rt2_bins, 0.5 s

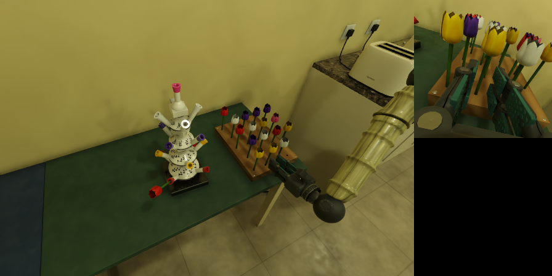R 537 -450 68, 86 -47 -19, -47 -88 0, 26. Base. Camera 506 109 706, 38 -58 -72, -82 -57 3

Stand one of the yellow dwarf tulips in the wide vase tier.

0 156 112 121 128 128 128 196 128 128 128
